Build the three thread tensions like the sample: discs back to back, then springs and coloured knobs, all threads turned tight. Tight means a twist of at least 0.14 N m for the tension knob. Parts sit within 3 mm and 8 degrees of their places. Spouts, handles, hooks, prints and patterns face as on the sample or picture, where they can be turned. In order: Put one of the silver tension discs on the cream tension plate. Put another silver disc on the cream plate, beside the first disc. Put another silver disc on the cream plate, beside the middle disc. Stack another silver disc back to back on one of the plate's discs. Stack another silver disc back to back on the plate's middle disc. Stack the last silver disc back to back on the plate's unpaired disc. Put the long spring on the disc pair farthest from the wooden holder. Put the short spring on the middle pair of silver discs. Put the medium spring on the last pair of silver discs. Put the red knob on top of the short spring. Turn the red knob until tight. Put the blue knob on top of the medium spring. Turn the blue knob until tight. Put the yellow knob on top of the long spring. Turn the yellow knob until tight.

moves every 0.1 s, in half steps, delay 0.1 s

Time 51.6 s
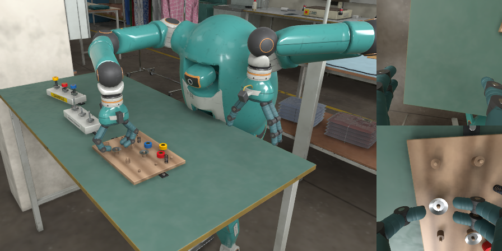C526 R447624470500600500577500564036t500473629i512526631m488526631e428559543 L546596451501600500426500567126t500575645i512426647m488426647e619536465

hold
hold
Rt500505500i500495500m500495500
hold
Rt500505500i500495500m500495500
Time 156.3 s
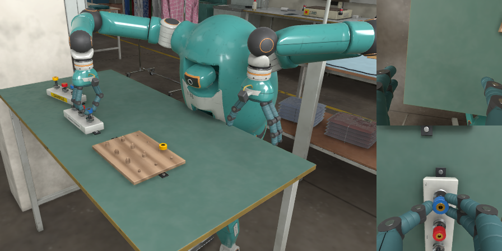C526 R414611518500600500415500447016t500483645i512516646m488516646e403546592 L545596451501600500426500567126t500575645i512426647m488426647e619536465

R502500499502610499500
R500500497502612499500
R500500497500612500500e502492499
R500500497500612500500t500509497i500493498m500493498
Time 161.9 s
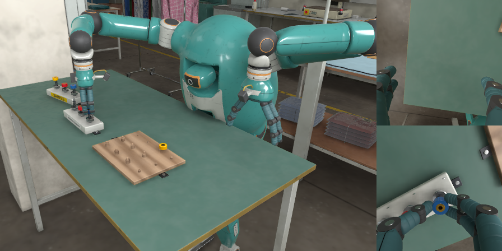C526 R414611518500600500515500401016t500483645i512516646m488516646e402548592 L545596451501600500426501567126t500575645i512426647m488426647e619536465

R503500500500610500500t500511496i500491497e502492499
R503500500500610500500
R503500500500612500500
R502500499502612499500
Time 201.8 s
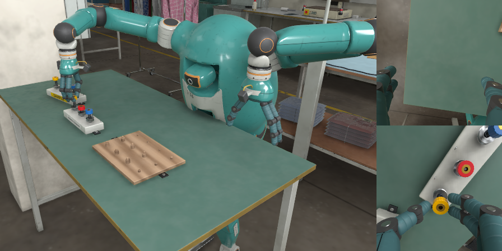C526 R392609544500600500500500400026t500478645i512521646m488521646e403546618 L546596451501600500426500567126t500575645i512426647m488426647e619536465

R497500500498390501500e500500500
R499502498500388500500
R499500498500388500500
R499502498500390500500
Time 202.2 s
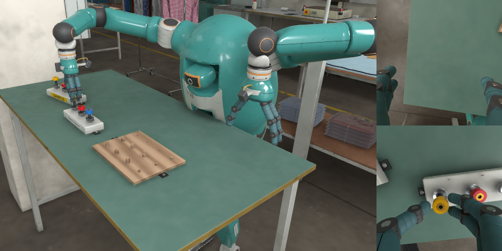C526 R392609543500600500567500425026t500478645i512521646m488521646e403546617 L545596451501600500426500567126t500575645i512426647m488426647e619536465

R499500498498388501500e500498500
R502500499498388501500
R502498499500388500500
R502498499500390500500
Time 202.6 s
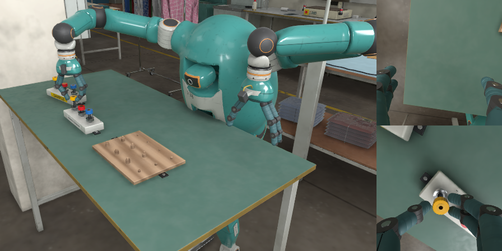C526 R392609543500600500600500499026t500478645i512521646m488521646e403547617 L545597451501600500426500567126t500575645i512426647m488426647e619536465

R502502499500390500500
R502500499498388501500t500503500i500497500m500497500e500500500
R502500499498388501500t500503499
R502500499500406500500t500502500
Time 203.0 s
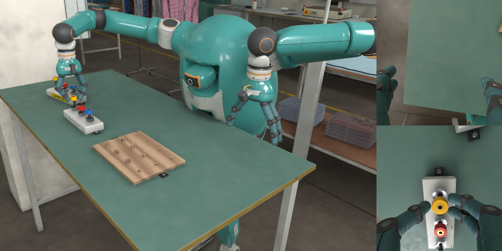C526 R392609543501600500568500573025t500478645i512521646m488521646e403548617 L545596451501600500426501567126t500575645i512426647m488426647e619536465

R500502500500482500500t500504500i500495500m500495500
R498500501500564500500
R498500501500602500500i500500501m500495500e501492502
R498500501500612500500t500502499i500498499m500499499
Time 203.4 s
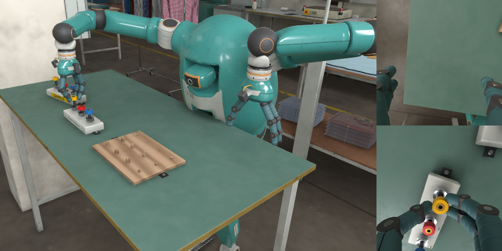C526 R392609543500600500555500583019t500481645i512517647m488517647e403548617 L545596451501600500426500567126t500575645i512426647m488426647e619536465

R498500501500612500500t500507497i500495498m500496498
R500500503502612499500t500511496i500491497m500492497
R500500503502612499500t500510496i500492497e501494502
R500500503500612500500i500492497
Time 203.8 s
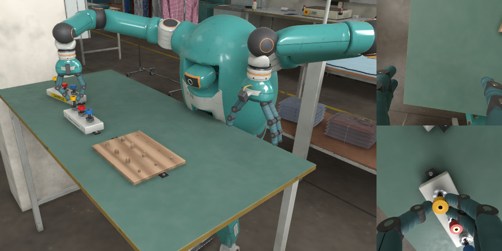C526 R392609543500600500599500515017t500482645i512516647m488516646e403547617 L545596451501600500426500567126t500575645i512426647m488426647e619536465

R500500503500612500500t500511496i500491497m500492497
R501500502500610500500m500491497
R501500502502610499500e501492502
R502500503502610499500
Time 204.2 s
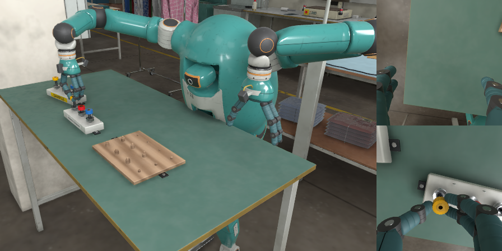C526 R392610543500600500577500437016t500483645i512516646m488516646e403547618 L546596451501600500426500567126t500575645i512426647m488426647e619536465

R501498502500612500500t500510496i500492497m500492497
R501498502500612500500t500511496i500491497m500491497
R503500500500612500500
R503500500500612500500e501492502
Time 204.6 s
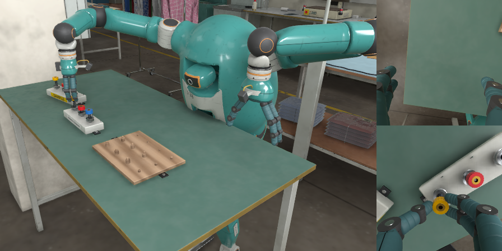C526 R392610544500600500505500400016t500483645i512516646m488516646e403546618 L545596451501600500426500567126t500575645i512426647m488426647e619536465

R503500500500610500500
R503500500500610500500
R502500499500610500500
R502500499502612499500t500509496i500492497m500492497
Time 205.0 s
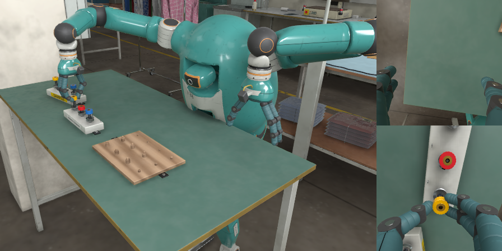C526 R393610544499600500430500429016t500483645i512516646m488516646e403545618 L545596451501600500426500567126t500575645i512426647m488426647e619536465

R502500499500610497500t500511496i500491497m500491497e500492497
R502500499500612500500t500507498i500493498m500494498
R502500499500610500500
R502500499500610500500
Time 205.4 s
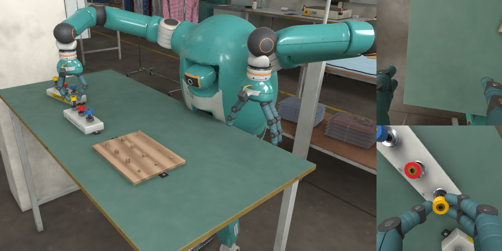C526 R393610543500600500400500505016t500483645i512516646m488516646e404544617 L545596451501600500426500567126t500575645i512426647m488426647e619536465

R499500498500610500500t500509497i500492497
R499500498500610500500t500507497i500494498m500495498e500492497
R499500498500612500500t500502499i500498499m500498499
R499500498500606500500t500499500i500501500m500501500
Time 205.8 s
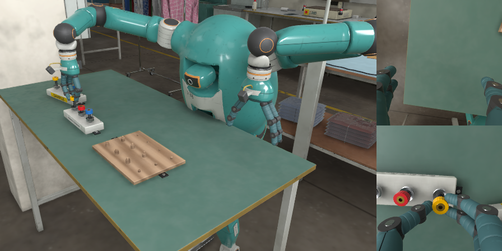C526 R393610543500600500436500577016t500483645i512516646m488516646e404544617 L545596451501600500426500567126t500575645i512426647m488426647e619536465

R500500500500566500500t500498500i500503500m500502500
R500500500500522500500t500497500i500504500m500503500
Rt500497500m500503500
hold
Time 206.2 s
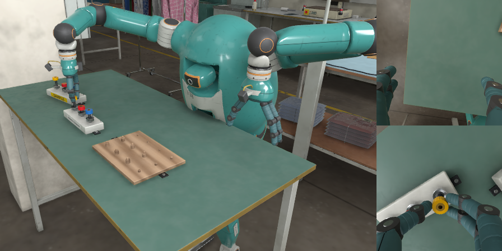C526 R392610543500600500481500598021t500480645i512519647m488518646e404543616 L545596451501600500426500567126t500575645i512426647m488426647e619536465

R500500500500492500500m500502500
R501500502500454500500
R501500502500412500500m500501500
R501500502500394500500e500498500
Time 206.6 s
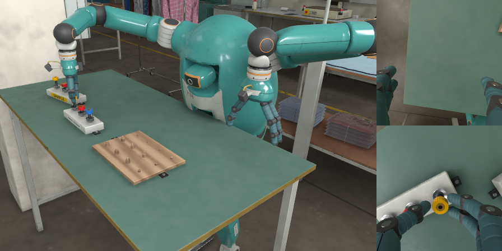C526 R393610543500600500467500594025t500478645i512521647m488520646e404544617 L545596451501600500426500567126t500575645i512426647m488426647e619536465

R501500502500390500500
R501498502500388500500
R501500502500388500500
R498500501500388500500
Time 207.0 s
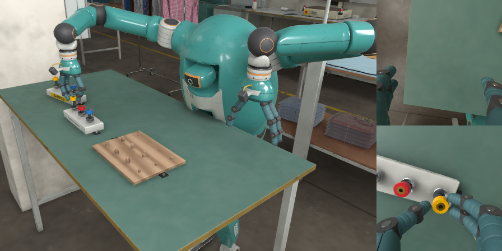C526 R393610543500600500405500531026t500478645i512521647m488521646e404544617 L546596451501600500426500567126t500575645i512426647m488426647e619536465

R498500501500390500500e500498500
R498500501500390500500
R500500503500390500500
R500500503500388500500
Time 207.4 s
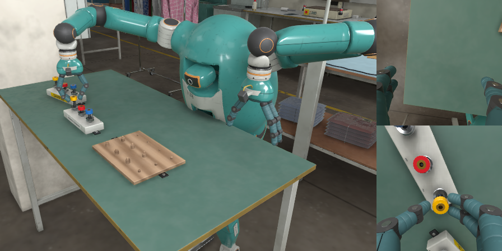C526 R393609543500600500408500460026t500478645i512521647m488521646e404544617 L545596451501600500426500567126t500575645i512426647m488426647e619536465

R498500501498388501500
R497500500500388500500e500498500
R497500500500388500500
R499498498500388500500
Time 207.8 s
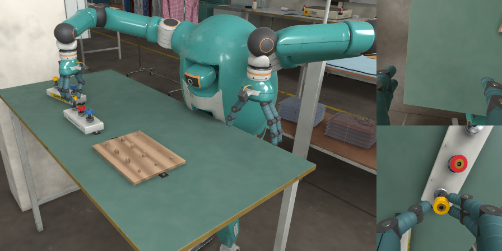C526 R392610544500600500468500405026t500478645i512521647m488521646e403545618 L545596451501600500426500567126t500575645i512426647m488426647e619536465

R498500501500388500500
R497500500500390500500
R499500498500390500500e499500496
R500500497500388500500
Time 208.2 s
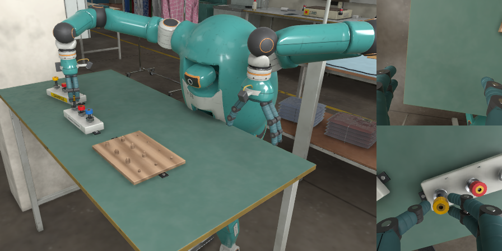C526 R392609544500600500549500413026t500478645i512521647m488521646e403546618 L545596451501600500426500567126t500575645i512426647m488426647e619536465

R500500497498390501500
R499502498498388501500
R499500498500388500500e499500496
R500500497500390500500
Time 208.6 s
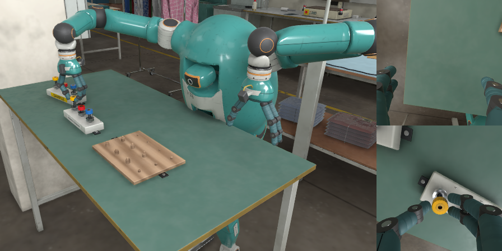C526 R392610543500600499598500478026t500478645i512521647m488521646e403547618 L546596451501600500426500567126t500575645i512426647m488426647e619536465

R500500497500390500500
R502500499500388500500
R502500499500388500500t500503500i500497500m500497500e500500500
R502500499498390501500t500503499i500497499m500498499
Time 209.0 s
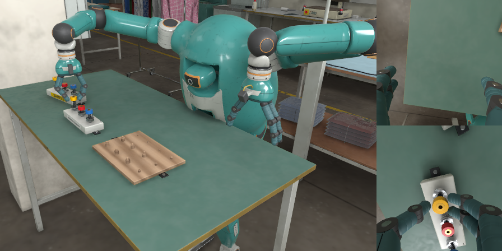C526 R392610543501600500582500558026t500478645i512521647m488521646e403548617 L546596451501600500426500567126t500575645i512426647m488426647e619536465

R502498499498404501500t500503500i500497500m500497500
R500500500500480500500t500504500i500495500m500496500
R498500501500564500500
R498500501500604500500t500499500i500501500m500496500e501492502
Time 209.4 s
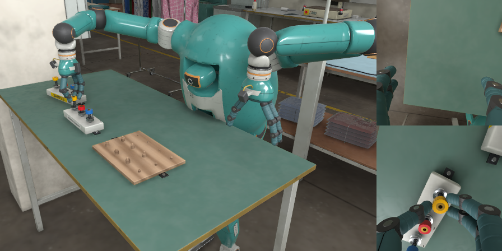C526 R392609543500600500540500592020t500481645i512518647m488518646e403548617 L545596451501600500426500567126t500575645i512426647m488426647e619536465

R498500501500610500500t500502499i500498499m500499499
R498500501500610500500t500507497i500495498m500496498
R498502501502612499500t500512496i500490497m500492497
R500500503502612499500t500509497i500493498m500493498
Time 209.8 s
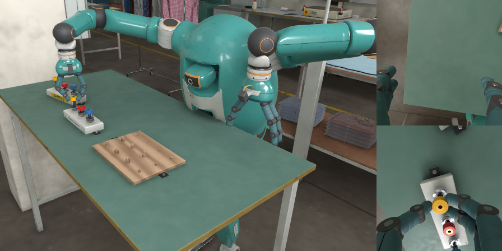C526 R392609543500600500594500535018t500482645i512517646m488517646e403547617 L546596451501600500426500567126t500575645i512426647m488426647e619536465

R500500503500610500500t500509497i500492498m500492498e502492506
R501500502500610500500t500508497i500494498m500494498
R501500502500612500500t500509497i500493498m500492498
R501500502500612500500t500508497m500493498
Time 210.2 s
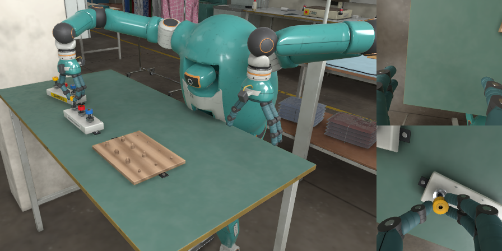C526 R392610543500600500589500455016t500483645i512516646m488516646e403546617 L546596451501600500426500567126t500575645i512426647m488426647e619536465

R501500502500612500500t500510496i500492497m500492497e501492502
R501500502500612500500t500511496i500491497m500491497
R503500500500610500500
R503500500499610498500
